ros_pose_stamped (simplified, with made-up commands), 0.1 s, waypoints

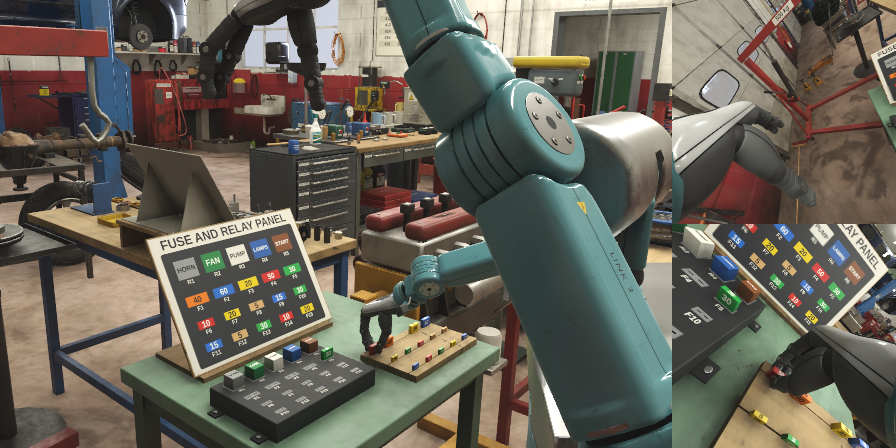R 400 -627 35, 6 -4 -100, 87 -50 7, 6, tips 15 36 125, 24 56 126, 7 57 126. L 454 -19 608, 10 0 -100, -100 0 -10, 96, tips 15 12 123, 21 -106 124, 4 -106 125. Base. Camera 245 642 639, 19 -95 -25, -98 -20 2
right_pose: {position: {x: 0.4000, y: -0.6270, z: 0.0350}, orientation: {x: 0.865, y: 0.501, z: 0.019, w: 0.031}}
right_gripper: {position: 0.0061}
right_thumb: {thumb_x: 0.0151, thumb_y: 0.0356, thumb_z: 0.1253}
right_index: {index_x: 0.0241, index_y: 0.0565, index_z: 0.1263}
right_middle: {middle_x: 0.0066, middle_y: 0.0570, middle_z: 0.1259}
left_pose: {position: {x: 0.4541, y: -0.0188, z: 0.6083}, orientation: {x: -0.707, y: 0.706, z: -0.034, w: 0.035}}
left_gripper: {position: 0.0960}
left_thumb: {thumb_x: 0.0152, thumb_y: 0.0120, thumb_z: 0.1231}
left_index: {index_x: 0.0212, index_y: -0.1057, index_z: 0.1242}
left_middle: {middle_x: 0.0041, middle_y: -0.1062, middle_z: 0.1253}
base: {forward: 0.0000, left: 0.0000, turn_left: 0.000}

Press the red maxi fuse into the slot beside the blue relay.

right_pose: {position: {x: 0.3997, y: -0.6273, z: 0.0342}, orientation: {x: 0.863, y: 0.505, z: 0.019, w: 0.031}}
right_gripper: {position: 0.0000}
right_thumb: {thumb_x: 0.0151, thumb_y: 0.0419, thumb_z: 0.1232}
right_index: {index_x: 0.0236, index_y: 0.0543, index_z: 0.1255}
right_middle: {middle_x: 0.0067, middle_y: 0.0542, middle_z: 0.1253}
left_pose: {position: {x: 0.4544, y: -0.0191, z: 0.6081}, orientation: {x: -0.709, y: 0.704, z: -0.032, w: 0.031}}
base: {forward: 0.0003, left: -0.0002, turn_left: 0.000}
